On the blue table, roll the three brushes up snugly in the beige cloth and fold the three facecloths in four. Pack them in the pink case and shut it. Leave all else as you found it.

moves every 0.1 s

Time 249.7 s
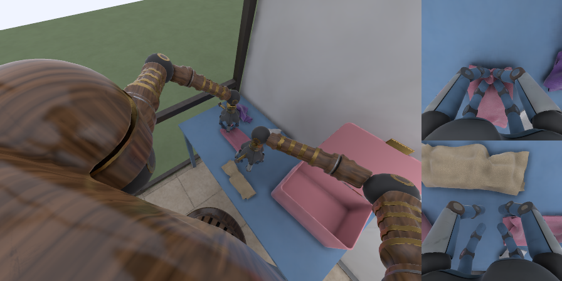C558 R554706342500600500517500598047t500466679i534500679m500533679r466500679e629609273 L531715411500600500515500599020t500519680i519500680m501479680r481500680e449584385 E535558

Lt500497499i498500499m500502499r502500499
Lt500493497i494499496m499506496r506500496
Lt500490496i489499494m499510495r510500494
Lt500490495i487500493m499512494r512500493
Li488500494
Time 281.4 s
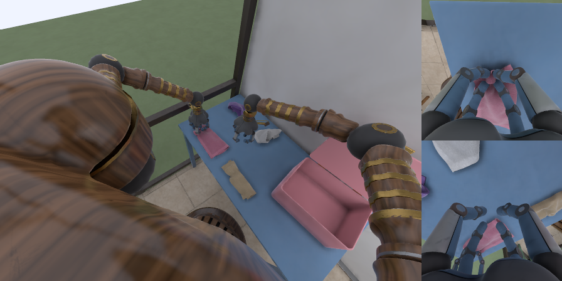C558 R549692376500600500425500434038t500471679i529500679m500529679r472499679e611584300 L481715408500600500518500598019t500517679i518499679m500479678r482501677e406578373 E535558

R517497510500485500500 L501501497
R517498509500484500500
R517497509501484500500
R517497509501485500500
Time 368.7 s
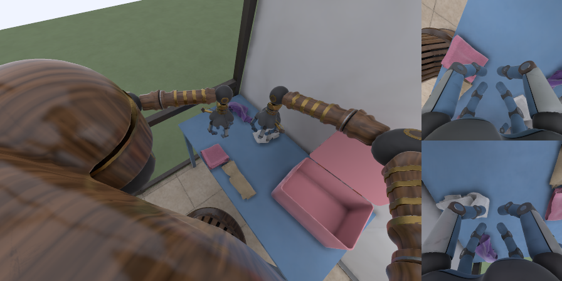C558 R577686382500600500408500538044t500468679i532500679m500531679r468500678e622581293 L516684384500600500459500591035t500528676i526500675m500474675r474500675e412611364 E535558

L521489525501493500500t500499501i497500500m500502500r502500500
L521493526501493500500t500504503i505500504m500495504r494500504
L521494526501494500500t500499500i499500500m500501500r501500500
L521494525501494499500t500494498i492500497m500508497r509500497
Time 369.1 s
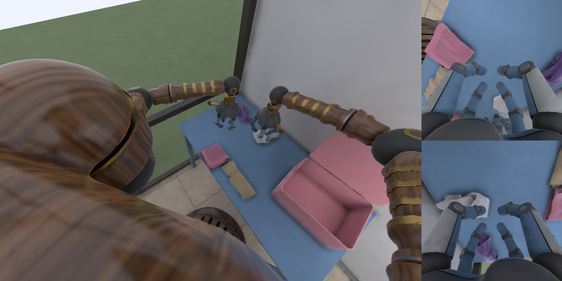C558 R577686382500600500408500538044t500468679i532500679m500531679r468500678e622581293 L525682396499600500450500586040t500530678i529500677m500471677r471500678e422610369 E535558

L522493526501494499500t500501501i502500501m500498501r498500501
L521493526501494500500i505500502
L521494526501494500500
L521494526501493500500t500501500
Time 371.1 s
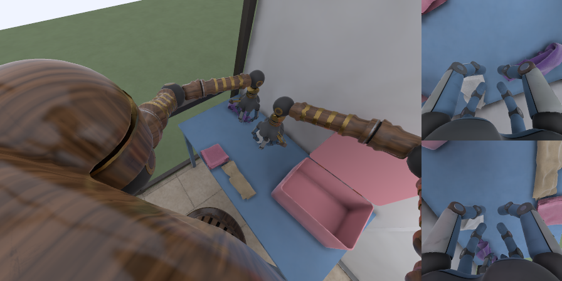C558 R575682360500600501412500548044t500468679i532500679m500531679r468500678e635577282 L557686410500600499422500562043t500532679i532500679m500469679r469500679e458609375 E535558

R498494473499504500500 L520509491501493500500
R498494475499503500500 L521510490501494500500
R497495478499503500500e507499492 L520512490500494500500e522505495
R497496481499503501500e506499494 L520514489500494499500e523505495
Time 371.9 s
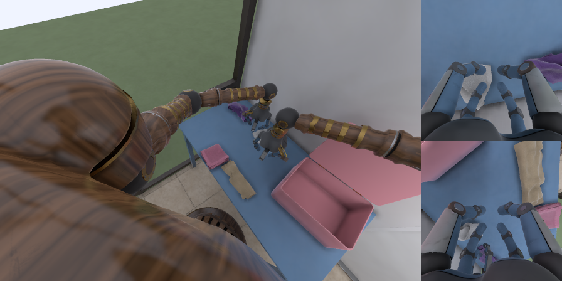C558 R572679344500600501417499555044t500468679i532500679m500531679r468500678e643575273 L574699403499600499412500547043t500532679i532500679m500469679r469500679e475614371 E535558

R497496481499502500500 L520514489501494499500
R497496483500502500500 L518513490501495499500
R498497489 L511507494501497500500
hold
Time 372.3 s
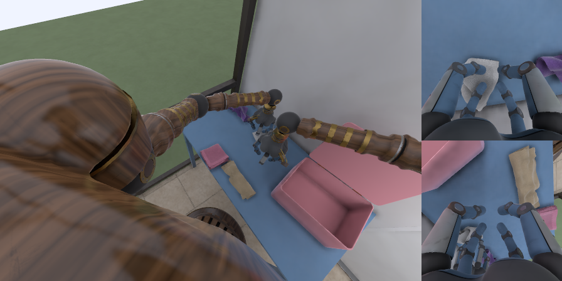C558 R571678337500600501418499558044t500468679i532500679m500531679r468500678e645575270 L581705400499600500409499541043t500532679i532500679m500469679r469500679e483616368 E535558

L499498499
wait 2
R499498499
R499498499
L500497499
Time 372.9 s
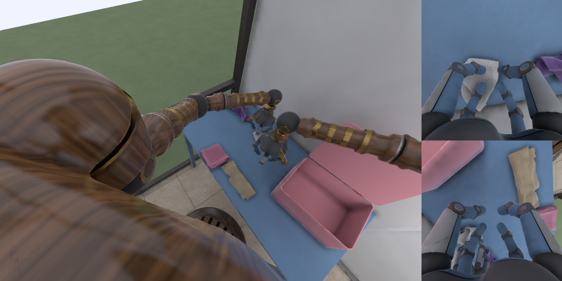C558 R571678337500600500418500558044t500468679i532500679m500531679r468500678e645575270 L581705400500600500409500541043t500532679i532500679m500469679r469500679e483616368 E535558

R499498499
hold
hold
hold
L499505498
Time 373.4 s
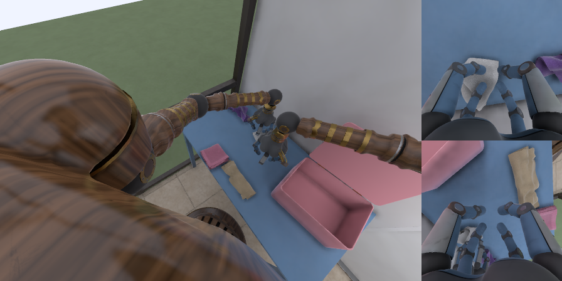C558 R571678337500600500418500558044t500468679i532500679m500531679r468500678e645575270 L581704400500600500409500541043t500532679i532500679m500469679r469500679e483616368 E535558

L500512497
L500514497
L500513497e508503496
Re498499503 L499511498
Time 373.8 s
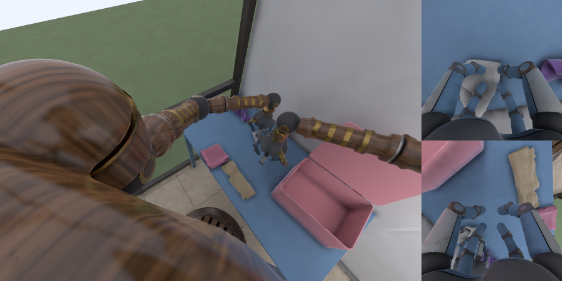C558 R571678337500600500418500558044t500468679i532500679m500531679r468500678e645575270 L582711399500600500409500541043t500532679i532500679m500469679r469500679e484618367 E535558

L499508499
L499506498
R499499499 L499505498m501499500
L499505499500500500500
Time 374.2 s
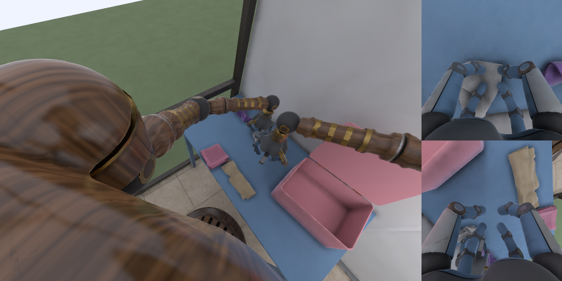C558 R571678337500600500418500558044t500468679i532500679m500531679r468500678e645574271 L582714399500600500409500541043t500532679i532500679m499469678r469500679e485619366 E535558

L499505499
L499504499m502498501
hold
Lm502497502
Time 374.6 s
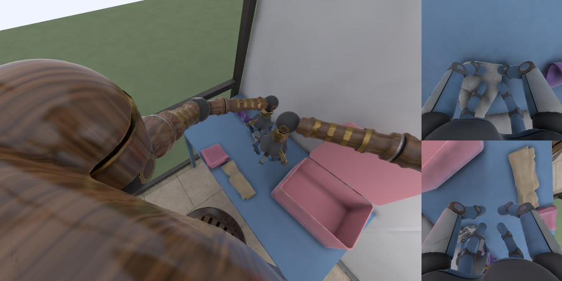C558 R571678338500600500418500558044t500468679i532500679m500531679r468500678e645574271 L582715400501600500409501541042t500532679i532500679m500470678r469500679e485620366 E535558

hold
hold
L499502498499500499500m502496502
L498502498498500497500m502496503
L498502498498500496500m501495503
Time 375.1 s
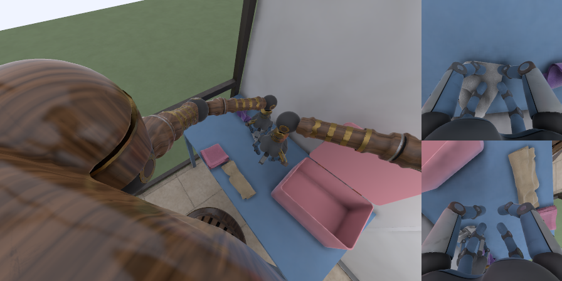C558 R571678338500600500418500558044t500468679i532500679m500531679r468500678e645574271 L582715400504600498409504541042t500532679i532500679m500470678r469500679e482621366 E535558

L498502498499500497500
L498502498499500498500m501495502
Lm501495502
Lt500501501m501495502
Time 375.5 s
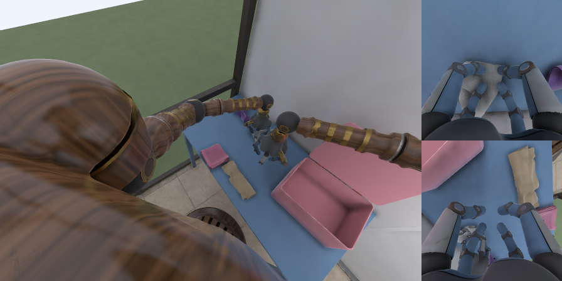C558 R571678337500600500418500558044t500468679i532500679m500531679r468500678e645574271 L582715400509600496409510540042t500531678i532500679m500469679r469500679e480622365 E535558

Lm501495502r499500500
Lt500499501i498500500m501501501r503500500
L501502497t500496500i496500500m500505500r505500500
L502502497t500495500i496500500m500505500
L502502497t500496500i496500500m500505500r505500500
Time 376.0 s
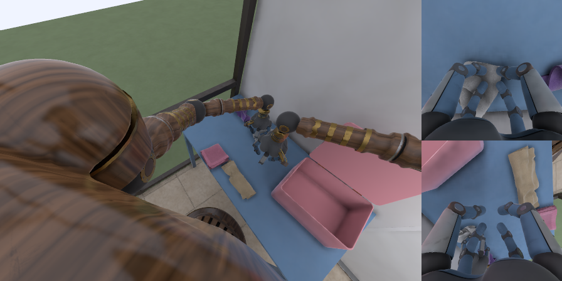C558 R571678338500600500418500558044t500468679i532500679m500531679r468500678e645574271 L582715399509600496409510540034t500527678i529500679m500473679r472500679e480622365 E535558

L502501497t500496500i496500500m500505500r505500500
L502501497t500496500i496500500m500504500r505500500
Lt500496500i496500500m500504500r505500499
L501501498t500496501i495500501m501504501r505500500
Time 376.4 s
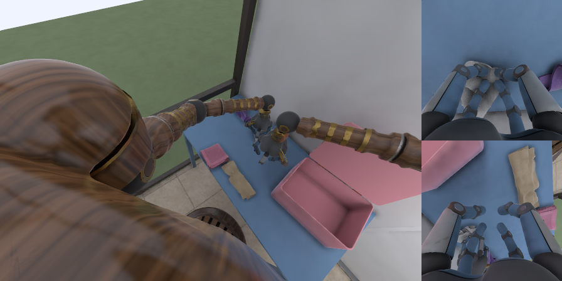C558 R571678338500600500418500558044t500468679i532500679m500531679r468500678e645574271 L583715399509600496409510541023t500521678i524500679m499479678r478500679e481622365 E535558

L502501497t500496501i495500500m501504501r505500500
L502500497t500496500i495500500m501504500r505500500
L502501498t500495500i494499500m501505500r506499500
L502501498t500495500i494499500r506499500
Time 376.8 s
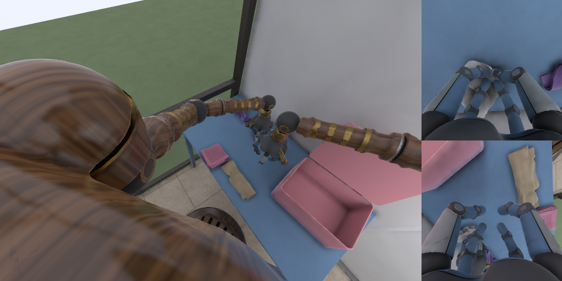C558 R571678338500600500418500558044t500468679i532500679m500531679r468500678e645574271 L584715398508600496409509540013t500517679i519500680m500484679r482501680e482622365 E535558

L502501497t500495500i493500499m500505500r507499499
Lt500498499i497500499m500506500r503499499
Lm500507499
Lt500494497i492500496m500505497r509499496
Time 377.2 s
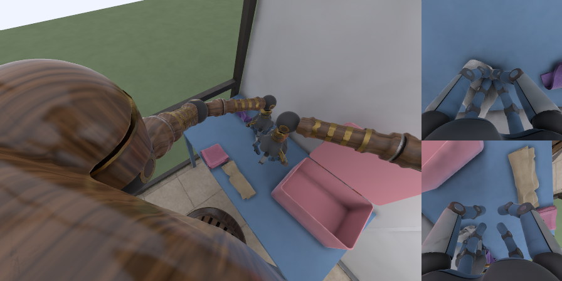C558 R571678338500600500418500558044t500468679i532500679m500531679r468500678e645574271 L585715398508600496409509541010t500516680i518501681m500487680r483502681e483622365 E535558

Lt500490496i487499494m500509494r513499494
Lt500488494i483499491m500512492r517498491
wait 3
L499496498501500502500
L497491498502500504500
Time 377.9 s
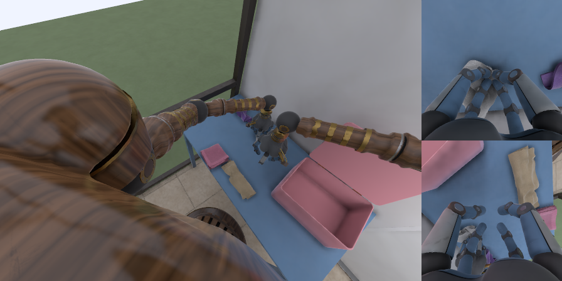C558 R571678338500600500418500558044t500468679i532500679m500531679r468500678e645574271 L584715398508600496409509541008t500514680i517500680m500486680r484500680e483621365 E535558

L497488499502500504500
L497485499502500504500
L496484499501500504500
L495483499501500503500e506490505
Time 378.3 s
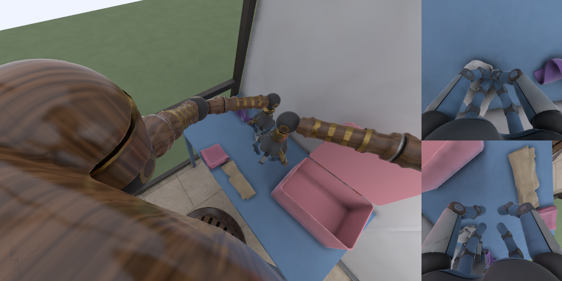C558 R571678337500600500418500558044t500468679i532500679m500531679r468500678e645574271 L582709398502600499409502541008t500514679i517500680m500487679r485500680e483619366 E535558

L495480499501499502500
L495478498500498501500
L494477497500497500500
L494477498500497500500
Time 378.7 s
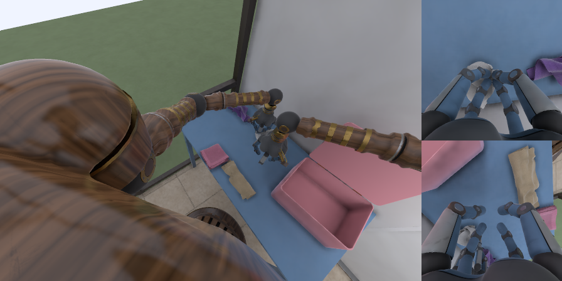C558 R571678337500600500418500558044t500468679i532500679m500531679r468500678e645574271 L580701398500600500408500538008t500514679i517500680m500487679r485500680e480616369 E535558

L494478498499497500500
L495479497499497500500
L496487498
hold
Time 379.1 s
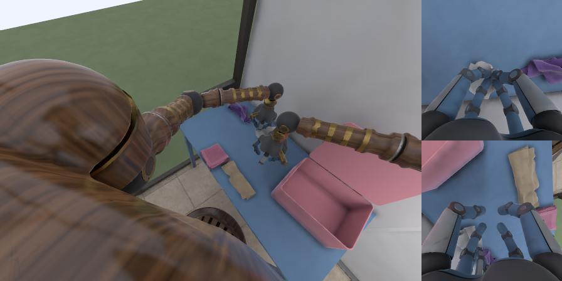C558 R571678337500600500418500558044t500468679i532500679m500531679r468500678e645574271 L578693397500600500406500534008t500514679i517500680m500487679r485500680e477615371 E535558

L500498499
hold
hold
hold
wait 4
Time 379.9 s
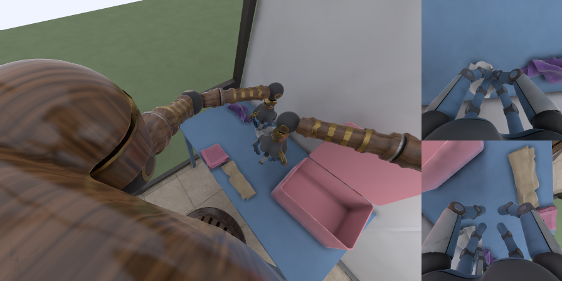C558 R571678337500600500418500558044t500468679i532500679m500531679r468500678e645574271 L578693397500600500406500534008t500514679i517500680m500487679r485500680e477615371 E535558

L493490500
L487481501500498500500e491494505
L485477502
L485478501500498500500
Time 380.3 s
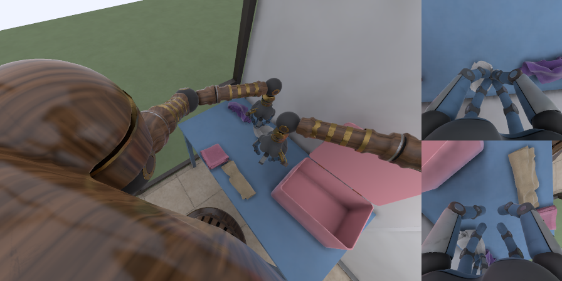C558 R571678337500600500418500558044t500468679i532500679m500531679r468500678e645574271 L573686398500600500405500533008t500514679i517500680m500487679r485500680e472613372 E535558

L486478501500498501500i485500492
L486478502500498501500
L484480503500498500500
L482483503500498500500
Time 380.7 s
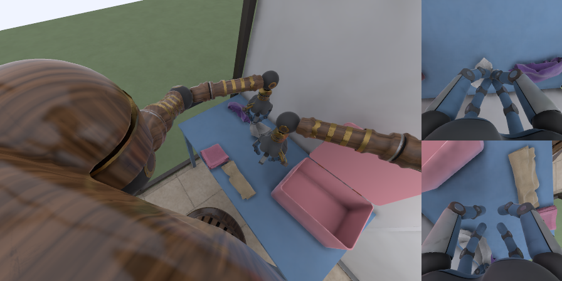C558 R571678337500600500418500558044t500468679i532500679m500531679r468500678e645574271 L566678400500600500404500529008t500514679i517500680m501487679r485499680e465611374 E535558

L481485504
L480485505499498501500
L479485506e487495503
L481487505500498500500e487495503
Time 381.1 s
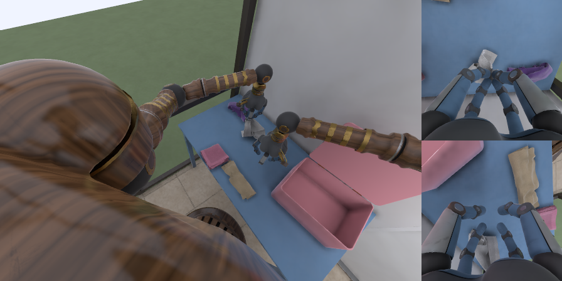C558 R571678337500600500418500558044t500468679i532500679m500531679r468500678e645574271 L559672402500600500404500527008t500514679i517500680m501487679r485499680e458610375 E535558

L489491502
hold
L500498499
hold
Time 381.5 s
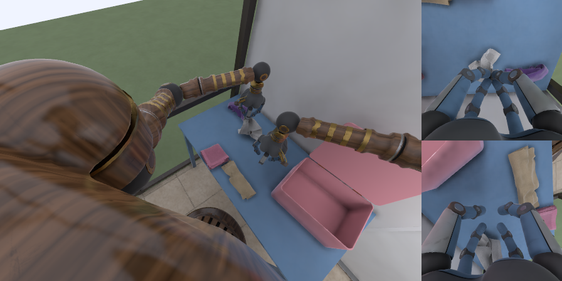C558 R571678337500600500418500558044t500468679i532500679m500531679r468500678e645574271 L556671403500600500403500526008t500514679i517500680m501487679r485499680e455609376 E535558

hold
hold
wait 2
L500497498500499500500
L498489494500493500500
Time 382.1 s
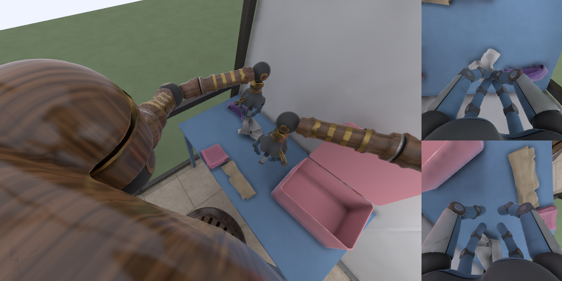C558 R571678337500600500418500558044t500468679i532500679m500531679r468500678e645574271 L556670403500600500403500525008t500514679i517500680m501487679r485499680e455609376 E535558

L495481489500486500500
L494477487500483500500
L494477488500483500500e497492504
L494478488500483501500e495483508
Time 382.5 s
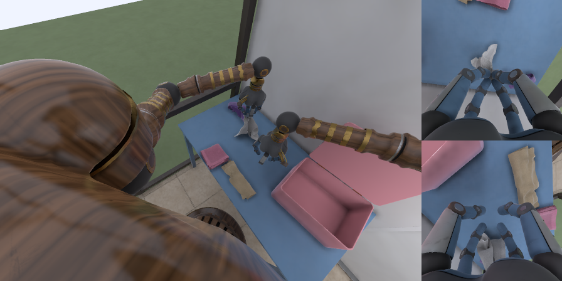C558 R571678337500600500418500558044t500468679i532500679m500531679r468500678e645574271 L554662398500600500400500502007t500514679i517500680m501487679r485499680e453608376 E535558

L494477488500483501500e495480509
L495478487499484500500e494480508
L494477488499484500500e494479508
L494477488499483500500e494478508
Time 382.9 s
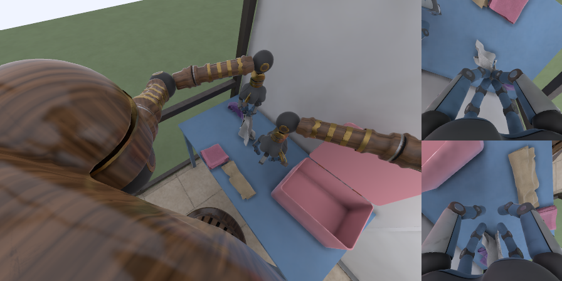C558 R571678337500600500418500558044t500468679i532500679m500531679r468500678e645574271 L551652393500600501404500474007t500513679i517500680m502487679r486498680e449599380 E535558

L494477488499483500500e494477508
L494477488500483500500e495477507
L494479488500484500500e496477506
L497487492499491500500e498485504
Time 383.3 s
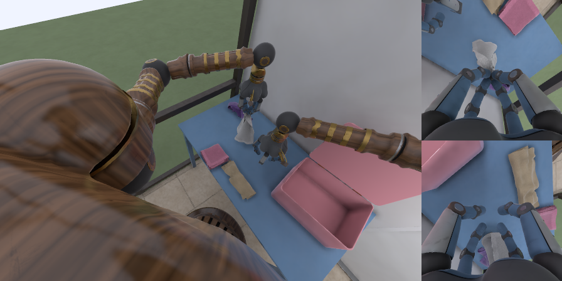C558 R571678337500600500418500558044t500468679i532500679m500531679r468500678e645574271 L548643388500600501413501451007t500513679i517500680m502487679r486498680e445588383 E535558

L499494496499497500500
L500498499
hold
hold
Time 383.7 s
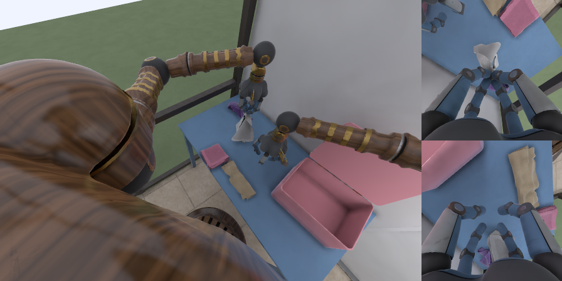C558 R571678337500600500418500558044t500468679i532500679m500531679r468500678e645574271 L548643388500600500413500450007t500513679i517500680m502487679r486498680e445586383 E535558

hold
hold
L501498498
L501498498
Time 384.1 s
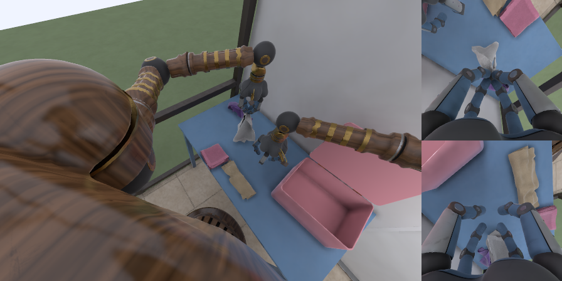C558 R571678337500600500418500558044t500468679i532500679m500531679r468500678e645574271 L548643388500600500413500450007t500513679i517500680m502487679r486498680e445586383 E535558

hold
hold
hold
hold
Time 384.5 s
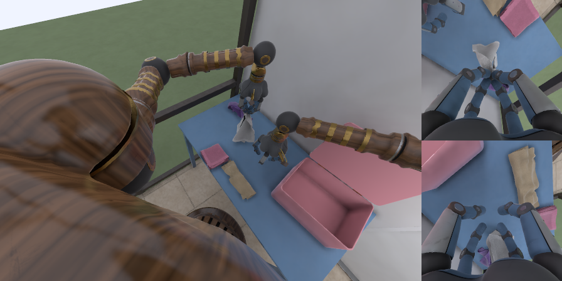C558 R571678337500600500418500558044t500468679i532500679m500531679r468500678e645574271 L548643388500600500413500450007t500513679i517500680m502487679r486498680e445586383 E535558

L500498498
hold
hold
hold
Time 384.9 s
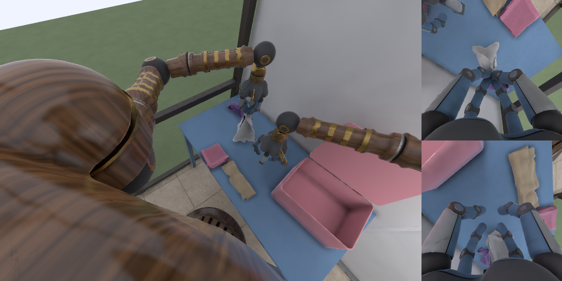C558 R571678337500600500418500558044t500468679i532500679m500531679r468500678e645574271 L548643388500600500413500450007t500513679i517500680m502487679r486498680e445586383 E535558

hold
hold
hold
hold
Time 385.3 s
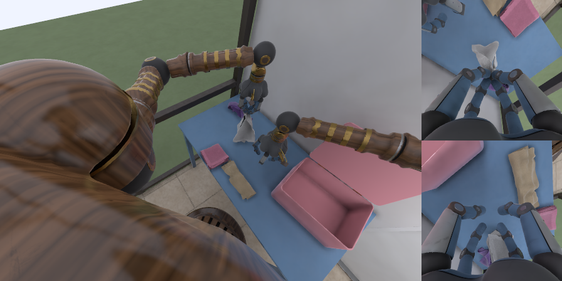C558 R571678337500600500418500558044t500468679i532500679m500531679r468500678e645574271 L548643388500600500413500450007t500513679i517500680m502487679r486498680e445586383 E535558

hold
hold
hold
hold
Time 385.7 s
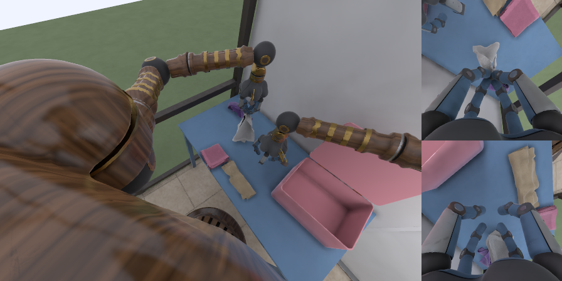C558 R571678337500600500418500558044t500468679i532500679m500531679r468500678e645574271 L548643388500600500413500450007t500513679i517500680m502487679r486498680e445586383 E535558

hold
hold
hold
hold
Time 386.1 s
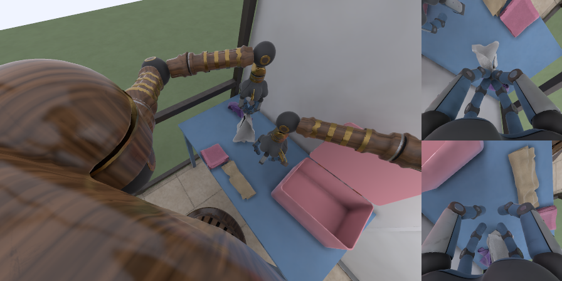C558 R571678337500600500418500558044t500468679i532500679m500531679r468500678e645574271 L548643388500600500413500450007t500513679i517500680m502487679r486498680e445586383 E535558

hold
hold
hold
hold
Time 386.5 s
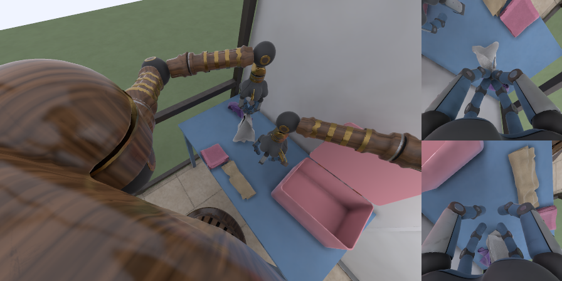C558 R571678337500600500418500558044t500468679i532500679m500531679r468500678e645574271 L548643388500600500413500450007t500513679i517500680m502487679r486498680e445586383 E535558

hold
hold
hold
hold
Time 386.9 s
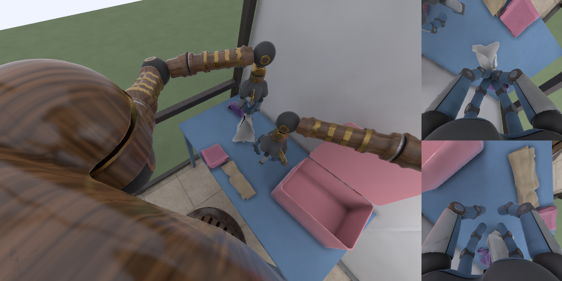C558 R571678337500600500418500558044t500468679i532500679m500531679r468500678e645574271 L548643388500600500413500450007t500513679i517500680m502487679r486498680e445586383 E535558

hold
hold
R497498503505498502500t500497500i503500500m500503500r498500500 L498497502500504500500
R494499507510497504500t500492500i508500500m500508500r492500500 L496497505500507500500
